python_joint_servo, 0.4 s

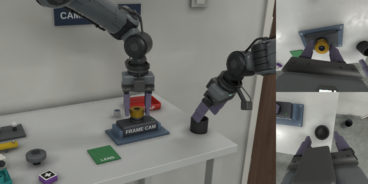R joints -38 -3 -3 104 -5 -37 -13, 272 -179 869, 48 14 -87, 28 -96 0, 81. L joints 42 10 -85 68 -63 -41 -64, 364 17 875, 0 0 -100, -34 -94 0, 53. Torso joints 669. Base. Camera -474 452 1270, 84 -44 -33, -46 -89 2
right.servo_j([-0.665, -0.048, -0.046, 1.809, -0.095, -0.641, -0.219])
right.gripper.move(0.081)
left.servo_j([0.729, 0.180, -1.492, 1.194, -1.093, -0.714, -1.118])
left.gripper.move(0.053)
torso.move(0.669)
base.move(0.000, 0.000, 0.000)

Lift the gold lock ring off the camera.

left.servo_j([0.751, 0.176, -1.524, 1.192, -1.093, -0.683, -1.217])
left.gripper.move(0.013)
